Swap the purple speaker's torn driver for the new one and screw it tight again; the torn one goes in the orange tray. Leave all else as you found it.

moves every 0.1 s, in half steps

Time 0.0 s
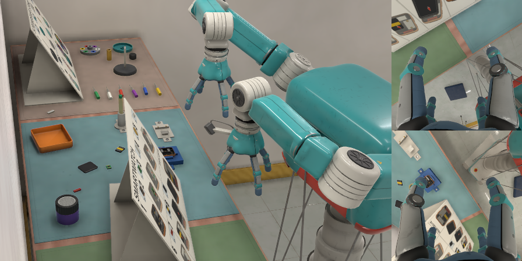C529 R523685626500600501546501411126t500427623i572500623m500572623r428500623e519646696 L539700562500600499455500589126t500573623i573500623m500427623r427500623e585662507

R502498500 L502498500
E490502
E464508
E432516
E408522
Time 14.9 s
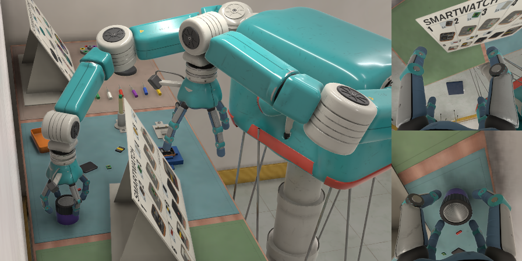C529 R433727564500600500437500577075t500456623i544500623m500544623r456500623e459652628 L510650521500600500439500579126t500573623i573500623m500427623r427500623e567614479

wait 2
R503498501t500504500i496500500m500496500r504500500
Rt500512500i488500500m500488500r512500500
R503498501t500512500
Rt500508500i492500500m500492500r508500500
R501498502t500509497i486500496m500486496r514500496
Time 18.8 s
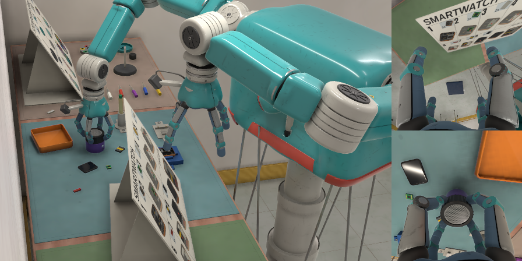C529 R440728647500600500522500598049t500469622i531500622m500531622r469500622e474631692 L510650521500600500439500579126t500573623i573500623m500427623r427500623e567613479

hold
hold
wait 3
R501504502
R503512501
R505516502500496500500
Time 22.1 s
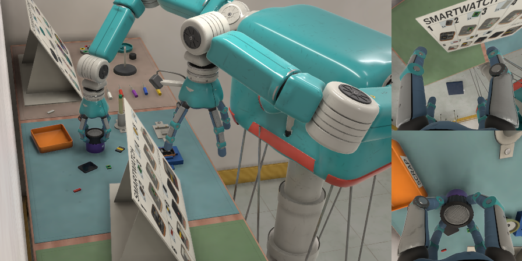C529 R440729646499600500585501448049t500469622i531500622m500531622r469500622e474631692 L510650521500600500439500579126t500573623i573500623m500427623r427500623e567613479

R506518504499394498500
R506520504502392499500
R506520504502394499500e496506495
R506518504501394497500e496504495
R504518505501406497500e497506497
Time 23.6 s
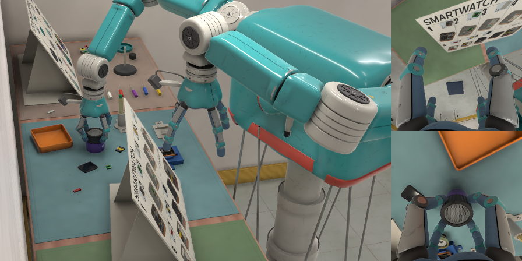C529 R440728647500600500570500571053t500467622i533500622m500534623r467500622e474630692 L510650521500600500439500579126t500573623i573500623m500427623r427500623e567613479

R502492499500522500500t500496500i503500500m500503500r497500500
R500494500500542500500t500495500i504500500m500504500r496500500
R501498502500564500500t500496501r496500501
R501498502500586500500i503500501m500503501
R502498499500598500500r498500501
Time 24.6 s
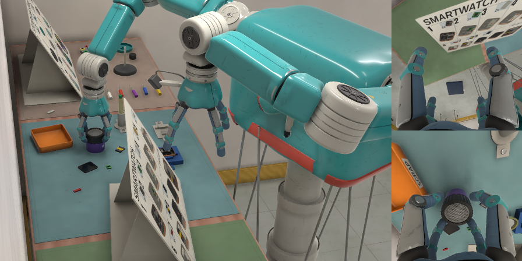C529 R440727647500600501578500438065t500461623i539500623m500539623r461500623e474630692 L510650521500600499439500579126t500573623i573500623m500427623r427500623e567613479

R502498499500606500500
R501498502499606498500
R501498502498606501500
R500498500500608500500
R502498499500606500500
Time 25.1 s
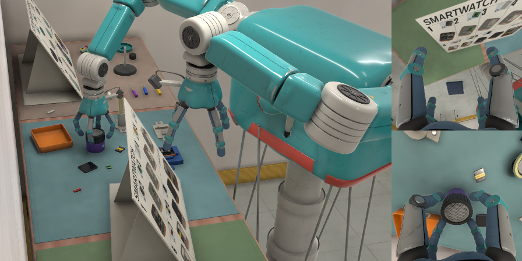C529 R440727647500600500490500400065t500461623i539500623m500539623r461500623e474630692 L510650521500600499439500579126t500573623i573500623m500427623r427500623e567613479

R503498501500606500500
R501498502500606500500
R501498502500606500500e496498495
R500498500500606500500
R500496500498606501500
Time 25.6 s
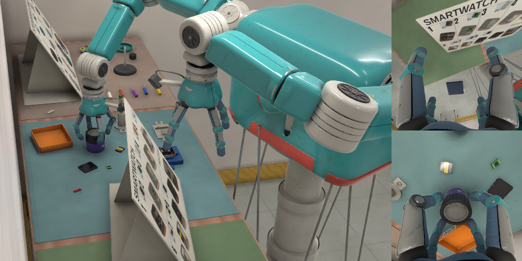C529 R439727646500600500407500462065t500461623i539500623m500539623r461500623e474630692 L510650521500600499439500579126t500573623i573500623m500427623r427500623e567613479

R503498501500606500500
R503496501500606500500
R502498499500606500500
R501498502500606500500
R501498502500606500500
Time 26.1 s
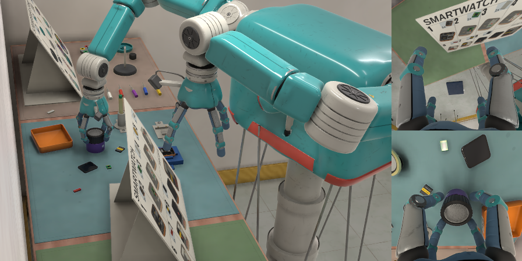C529 R440727647500600501418500557065t500461623i539500623m500539623r461500623e474631692 L510650521500600500439500579126t500573623i573500623m500427623r427500623e567613479

R501498502498606501500e499492496
R500496500498606501500
R500496500500606500500
R503498501499602498500
R503498501500592500500
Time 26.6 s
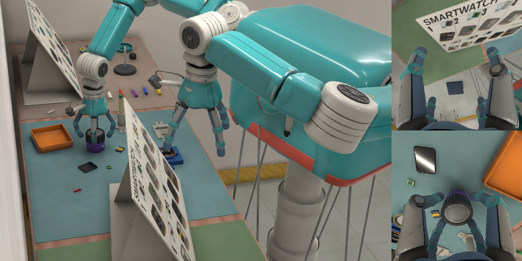C529 R440727647500600500500500600065t500461623i539500623m500539623r461500623e474630692 L510650521500600500439500579126t500573623i573500623m500427623r427500623e567613479

R501496502500576500500
R502498499500546500500
hold
hold
R501498502
Rt500504500i496500500m500495500r505500500
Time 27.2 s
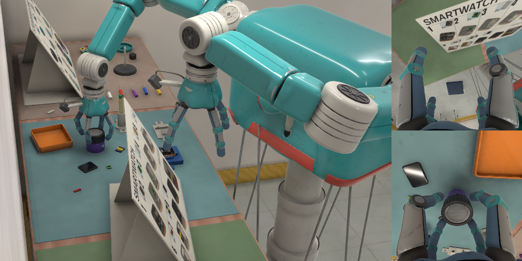C529 R440727646500600500528500596065t500461623i539500623m500539623r461500623e474630692 L510650521500600499439500579126t500573623i573500623m500427623r427500623e567613479

Rt500505500i495500500
Rt500505500i495500500m500495500r505500500
Rt500505500i495500500m500494500r506500500
Rt500501500i498500500m500498500r502500500
Rt500508497i487500496m500486496r513500496
R503500501t500518493i474500489m500473489r527500489
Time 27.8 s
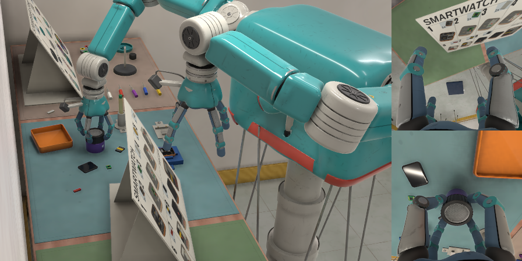C529 R440727646500600500527500596053t500467623i533500623m500533624r467500623e474630692 L510650521500600499439500579126t500573623i573500623m500427623r427500623e567613479

R503508501t500525489i465500482m500464481r536500482
R503514501i467500484m500466483r534500483
R503518503500498500500t500522491i468500485m500467484r533500484
R503520503500488500500
R503520503501464497500t500523490i467500484m500466483r533500484
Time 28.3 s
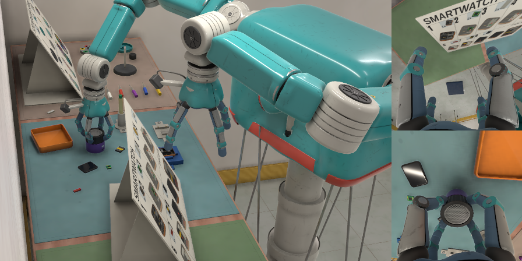C529 R440728646499600500524500597049t500469622i531500622m500531622r469500622e474631692 L511650521500600500439500579126t500573623i573500623m500427623r427500623e567613479

R503520503501436497500
R503520503502414499500
R503520503500398500500
R503520503499392498500i466500483r534500483
R503520503501392497500
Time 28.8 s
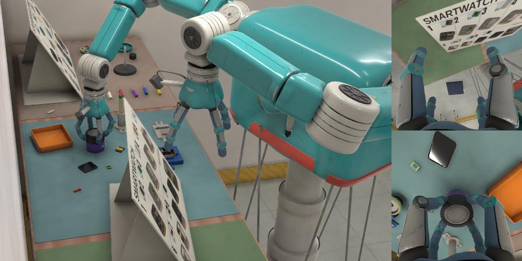C529 R440728646499600500457500590049t500469622i531500622m500531622r469500622e474631692 L511650521500600500439500579126t500573623i573500623m500427623r427500623e567613479

R503520503502392499500e492508490
R503520503502390499500
R503520503500390500500
R503520503499392498500
R503520503502392499500t500524490m500465482
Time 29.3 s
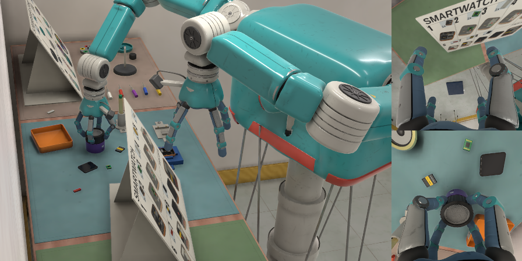C529 R440728646499600500400499503049t500469622i531500622m500531622r469500622e474630692 L511650521500600500439500579126t500573623i573500623m500427623r427500623e567613479

R503520501502390499500
R503520501500390500500
R503520503499392498500
R503520503502392499500
R503520503502392499500
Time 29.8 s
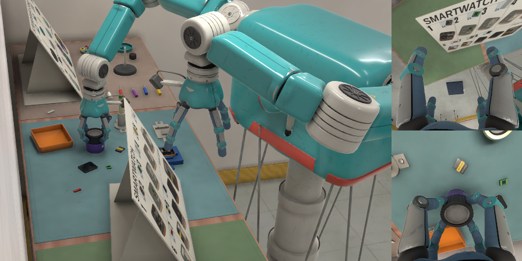C529 R440728646499600500443500418049t500469622i531500622m500531622r469500622e474631692 L511650521500600500439500579126t500573623i573500623m500427623r427500623e567613479

R503520503500390500500e496508495
R503520503499392498500e495502493
R503520503501392497500
R503520503502392499500
R505520502500392500500
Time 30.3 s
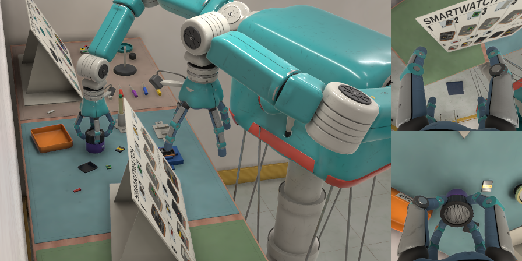C529 R440728646499600500538501408049t500469622i531500622m500531622r469500622e473630692 L511650521500600500439500579126t500573623i573500623m500427623r427500623e567613479

R505520502499390498500
R505520502499390498500
R505520502502390499500
R505520502502390499500
R504520505501392497500
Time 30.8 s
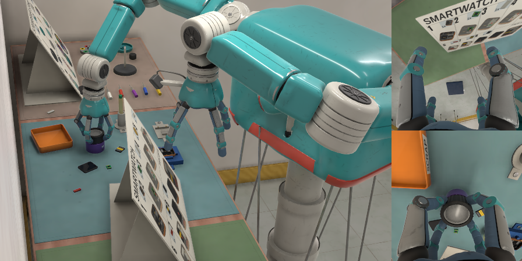C529 R440728646499600500599501483049t500469622i531500622m500531622r469500622e474631692 L511650521500600500439500579126t500573623i573500623m500427623r427500623e567613479

R504520505499392498500
R506520504499394498500e496504495
R506520504501404497500
R504520505502422499500
R504520505502454499500
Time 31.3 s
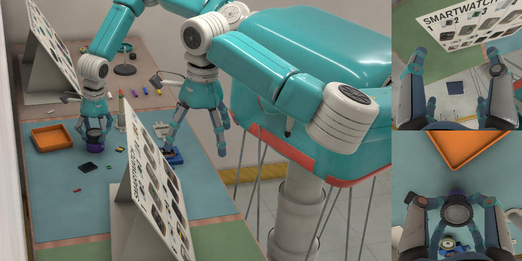C529 R440728646499600500575501566049t500469622i531500622m500531622r469500622e473630692 L511650521500600500439500579126t500573623i573500623m500427623r427500623e567613479

R504520505501482497500
hold
hold
R503508503t500518493i473500489m500472489r527500489
R501496502t500506499i490500498m500490498r510500498
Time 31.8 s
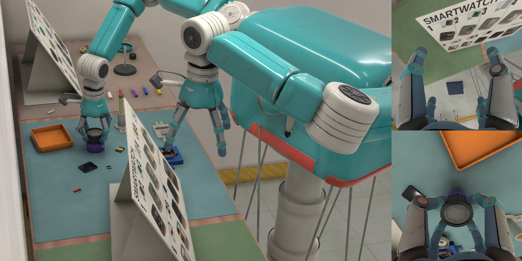C529 R440728646499600500570500572049t500469622i531500622m500531622r469500622e473630692 L511650521500600500439500579126t500573623i573500623m500427623r427500623e567613479

R501496502t500499500i501500500m500501500r499500500
R501496502500502500500t500498500i502500500m500502500r498500500
R503494501500510500500t500497500i503500500m500502500r498500500
R500494500500522500500t500497500i503500500m500503500r497500500
R500496500500542500500t500497500
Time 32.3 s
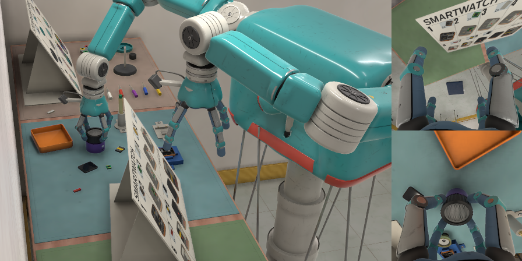C529 R440727646500600500575500566056t500465622i535500622m500534623r466500623e474630692 L510650521500600499439500579126t500573623i573500623m500427623r427500623e567613479

R502498499500566500500t500499500
R502498499500586500500t500499500i502500500m500502500r498500500
R503498501500598500500t500498500i502500500m500502500r498500500
R501498502500604500500m500502500r497500500
R500498500500606500500t500498501i502500501e496496495
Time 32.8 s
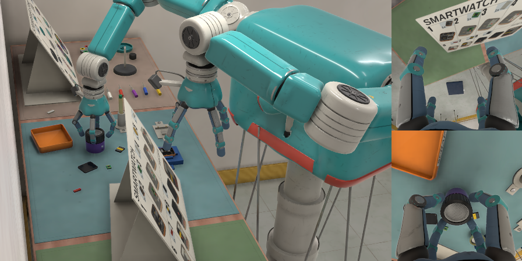C529 R440727646500600500600500492062t500463622i537500622m500537623r463500623e474630692 L510650521500600499439500579126t500573623i573500623m500427623r427500623e567613479

R500498500500606500500
R500496500500606500500t500499501
R503498501500606500500m500501500
R501498502500606500500
R501498502500606500500r500500501
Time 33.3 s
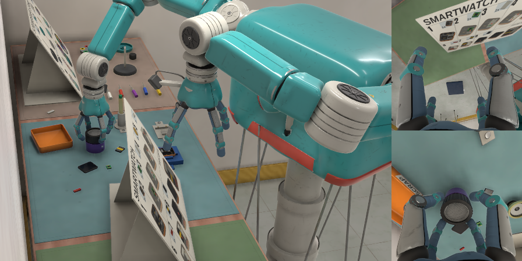C529 R440727646500600500548500412064t500461623i539500623m500538623r461500623e474630692 L510650521500600499439500579126t500573623i573500623m500427623r427500623e567613479

R501498502500608500500
R503498501500606500500
R503498501500606500500
R500496500500606500500e499496498
R500496500499606498500
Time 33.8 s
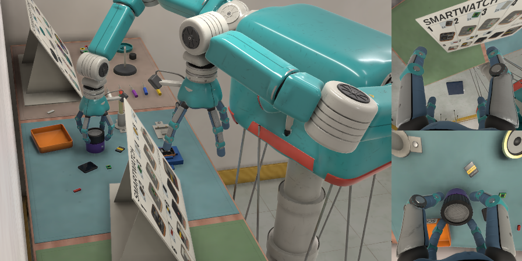C529 R440727646500600500453500412064t500461623i539500623m500539623r461500623e474630692 L510650521500600499439500579126t500573623i573500623m500427623r427500623e567613479

R502498499499606498500
R503498501500604500500
R501498502500606500500
R501498502500606500500
R501498502500606500500
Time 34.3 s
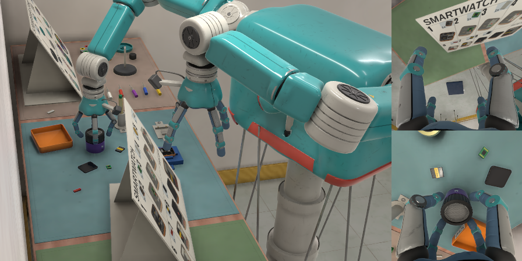C529 R440727646500600500402500482064t500461623i539500623m500539623r461500623e474630692 L510650521500600500439500579126t500573623i573500623m500427623r427500623e567613479

R502498499500606500500e499494498
R502496499500606500500
R500496500500606500500
R501498502500606500500
R501500502500606500500
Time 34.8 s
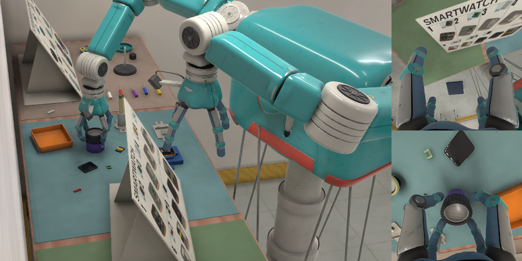C529 R440727646500600500438500579064t500461623i539500623m500539623r461500623e474630692 L510650521500600500439500579126t500573623i573500623m500427623r427500623e567613479

R503498501500606500500
R502496499500602500500
R501496502500592500500
R501498502500576500500
R501498502500546500500
